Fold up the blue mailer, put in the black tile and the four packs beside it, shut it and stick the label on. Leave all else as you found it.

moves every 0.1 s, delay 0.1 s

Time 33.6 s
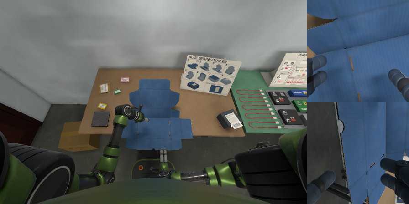C560 R516726277503555583501417555059t500461646i512537647m488538647e594648249 L479712336500595533595510472081t500550646i512451647m488451647e444656239 E500560

R500514530 L521546493503482495500
R500504535 L511545503502491497500
R500495534 L503538508
R501487529t500503500i500497500m500497500 L500528508
R500475520t500505499i500496499m500496499 L499516504
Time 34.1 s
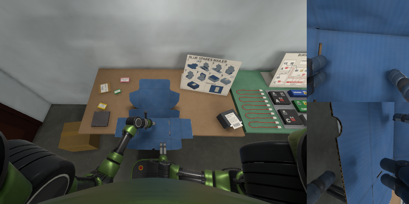C560 R517733290503556583501417556059t500461646i512537647m488538647e590649237 L488732334496594533600505497081t500550646i512451647m488451647e442656239 E500560

R500465514t500501500i500497500m500497500
R500462518i500495500m500495500
R500465527t500501500i500491500m500492500
R500474536t500506499i500498500m500498500
R499483542t500515498i500495499m500495499
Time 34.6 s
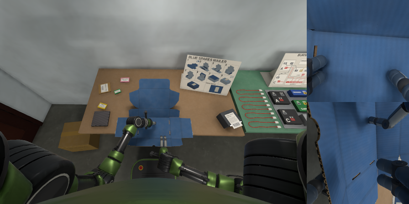C560 R517720299503556582501417556058t500456646i512531647m488531646e590648230 L488733337497594534600504497081t500549645i512451647m488450646e443656241 E500560

R499495545t500524495i500491497m500490497 Lt500502501m500501501
R499503544t500524495i500488497m500488497
R499509539t500514498i500495499m500495499
R500511530t500513498i500492499m500492499 Lm500501501
R500510519t500510499i500491499m500491499
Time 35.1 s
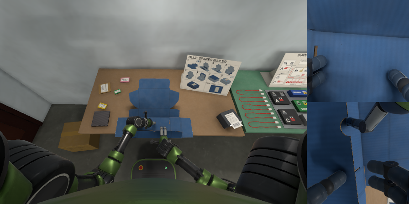C560 R517717316503556583501417556025t500478642i512520644m488520644e579651225 L488733337497594534600504498082t500550646i512451647m488451646e443656241 E500560

Rt500510498m500491498
Rt500489505i500509503m500509503
Rt500484507 Lm500501502
Rt500481507 Lt500502500
Rt500483504
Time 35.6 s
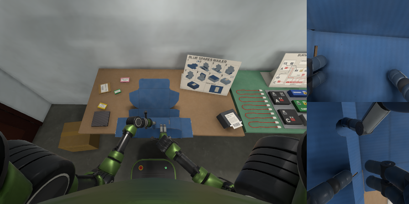C560 R517719321503556583501417556021t500482643i512520646m488520645e575652226 L488733337497594534600504498082t500550646i512451647m488451646e443656241 E500560

Rt500484503
Rt500483503
Rt500483503
Rt500482502
hold
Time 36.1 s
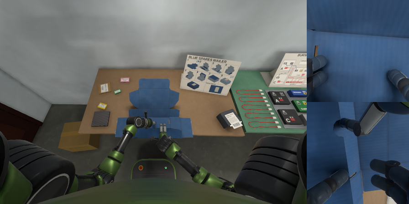C560 R517719321502555583502417555029t500478645i512524646m488524646e575652226 L488733337497594534600504498082t500550645i512451647m488451646e443656241 E500560

R501505501499500500500t500481502
Rt500481503
Rt500481503
Rt500481502
Rt500481502
Lm500500502
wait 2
Rt500481503
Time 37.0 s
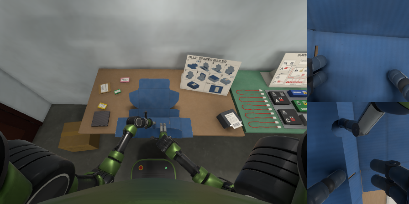C560 R517718321502555583502417555032t500475645i512524646m488524646e575652226 L488733337496594534600505498082t500550645i512451647m488451647e443656241 E500560

Lm500500501
Lt500501501
Rt500481502
hold
Lm500500501
Rt500480502
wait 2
R501506499
R500502491
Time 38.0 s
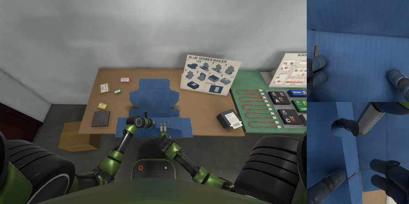C560 R517718321502555583502416555032t500475645i512524646m488524646e575652226 L488733337497594534600504498082t500550646i512451647m488451647e443656241 E500560

R500496480t500478502i500502500m500502500 Lt500502500m500499500
R499492467t500483500i500503500m500503500
R499493458t500490499i500503500m500503500
R503498450t500510498i500497499m500497499
R507503447t500524496i500490498m500490498
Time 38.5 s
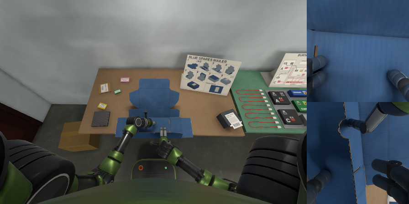C560 R517716311503556583502417556057t500453647i512527646m488527646e583650225 L488733336497594534600504498082t500550645i512451647m488451646e443656241 E500560

R509505450t500532492i500484495m500484495 Lm500499502
R508505458t500499500i500505501m500505501
R506504473t500496502
R503503487
Rt500500501
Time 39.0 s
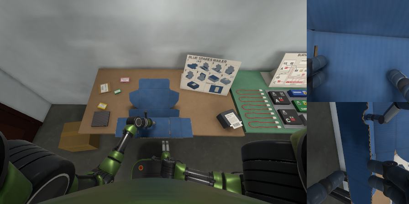C560 R520717290502556583502417555036t500471644i512523646m488523646e598645236 L488733336497594534600504498082t500550645i512451647m488451646e442656241 E500560

Lm500500501
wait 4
R499500502
hold
Lt500503501
hold
hold
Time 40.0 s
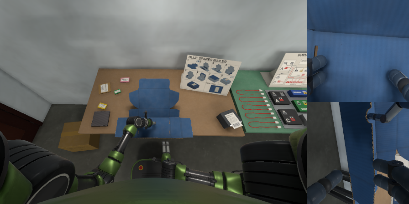C560 R520717289502556583502417556040t500471645i512528647m488528646e599645236 L488733336497594534600504498082t500550646i512451647m488451647e443656241 E500560

hold
R505505496496503500500t500494500i500506500m500506500
R511510492491506500500t500486500i500515500m500515500
R517517492483510500500t500478500i500522500m500522500
R519522495477514501500t500475500i500526500m500526500 Lt500503500
R520525496473517503500t500478500i500523500m500522500
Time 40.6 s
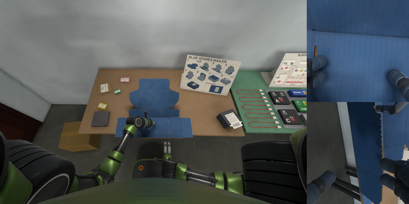C560 R523721287507563577505423563066t500458646i512541647m488541647e599645234 L488733336497594534600504498082t500550646i512451647m488451647e443656241 E500560

R518526495472518505500t500485499m500515499
R517524495472518509500
R514521496474518512500t500497500
R512516498477518515500m500501500 Lt500503500
R510510501480518518500
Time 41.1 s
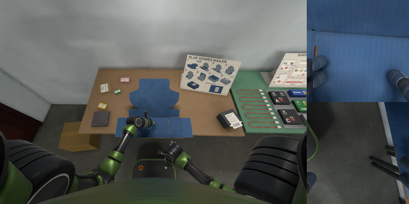C560 R532732283515590541531456584111t500435645i512563647m488563646e583647215 L488733336497594534600504498082t500550646i512451647m488451646e443656241 E500560

R509504507484519522500
R509499513489519523500 L498512499
R510495523494515518500
R510491532498510511500
R505489538502505505500 Lm500499502
